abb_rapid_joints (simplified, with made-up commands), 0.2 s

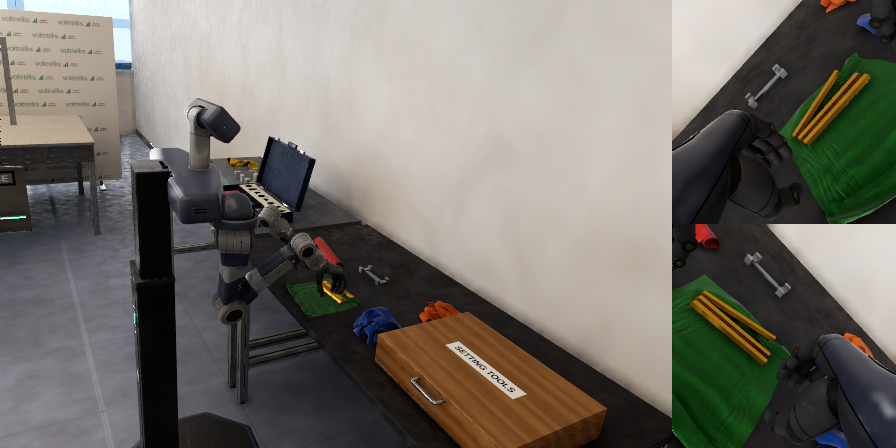R joints -71 21 66 121 -10 -88 -19, 441 -107 932, 7 0 -100, 96 25 7, 33, tips 15 23 124, 21 71 125, 4 71 125, -13 71 122, -28 74 109. L joints 48 46 -91 123 16 -89 53, 427 98 933, 7 0 -100, -99 14 -7, 30, tips 15 -24 124, 21 -69 125, 4 -69 125, -13 -69 121, -27 -71 110. Torso joints 597. Base. Camera -312 -1577 1799, 43 83 -35, 90 -43 8
T_ROB_R: MoveAbsJ [-71.1,21.0,65.9,121.2,-9.9,-88.5,-18.8], v10, fine, tool0;
T_ROB_R: g_MoveTo 33.4;
T_ROB_R: Set_thumb [15.1,22.8,124.3];
T_ROB_R: Set_index [21.0,71.1,125.4];
T_ROB_R: Set_middle [3.8,71.3,125.5];
T_ROB_R: Set_ring [-12.7,71.1,121.8];
T_ROB_R: Set_little [-27.6,73.7,109.3];
T_ROB_L: MoveAbsJ [48.4,46.4,-91.1,123.1,16.0,-88.5,53.1], v10, fine, tool0;
T_ROB_L: g_MoveTo 29.5;
T_ROB_L: Set_thumb [15.1,-24.4,124.1];
T_ROB_L: Set_index [21.0,-69.0,125.1];
T_ROB_L: Set_middle [4.2,-68.9,125.4];
T_ROB_L: Set_ring [-12.5,-69.2,121.5];
T_ROB_L: Set_little [-27.5,-71.5,109.5];
Set_torso [596.9];
Set_base [0.0,0.0,0.0];

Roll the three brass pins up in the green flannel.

T_ROB_R: MoveAbsJ [-65.6,26.8,62.7,115.9,-13.1,-87.3,-22.1], v150, fine, tool0;
T_ROB_R: g_MoveTo 33.6;
T_ROB_R: Set_thumb [15.2,22.9,124.3];
T_ROB_R: Set_index [21.0,71.9,125.6];
T_ROB_R: Set_middle [3.8,71.4,125.5];
T_ROB_R: Set_ring [-13.0,71.0,122.1];
T_ROB_R: Set_little [-27.5,73.8,109.3];
T_ROB_L: MoveAbsJ [46.3,48.0,-87.7,119.0,18.6,-87.3,52.9], v150, fine, tool0;
T_ROB_L: g_MoveTo 30.0;
T_ROB_L: Set_thumb [15.1,-24.3,124.1];
T_ROB_L: Set_index [21.0,-69.9,125.5];
T_ROB_L: Set_middle [4.1,-69.0,125.1];
T_ROB_L: Set_ring [-12.8,-69.1,121.5];
T_ROB_L: Set_little [-27.4,-71.7,109.5];
Set_base [0.0,0.1,0.0];
